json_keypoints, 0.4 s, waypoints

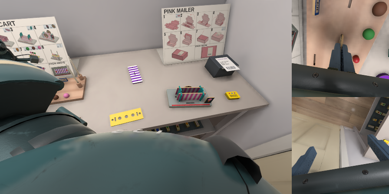R 331 -336 1143, 0 0 -100, 30 95 0, 110. L 151 695 857, 1 0 -100, -74 -67 0, 3. Base. Head 31 53. Camera 93 38 1280, 52 31 -80, 51 -86 0
{"right": {"points": [330.5, -335.8, 1262.6, 311.3, -397.7, 1142.4, 349.9, -273.5, 1142.7]}, "left": {"points": [150.0, 694.7, 976.6, 142.3, 687.2, 856.6, 159.1, 702.3, 856.7]}, "base": [0.0, 0.0, 0.000], "head": [0.535, 0.920]}

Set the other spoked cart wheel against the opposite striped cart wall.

{"right": {"points": [330.5, -335.6, 1262.6, 311.4, -397.6, 1142.5, 349.9, -273.5, 1142.6]}, "left": {"points": [151.4, 692.5, 997.6, 144.5, 685.9, 877.6, 159.4, 699.3, 877.7]}, "head": [0.534, 0.918]}
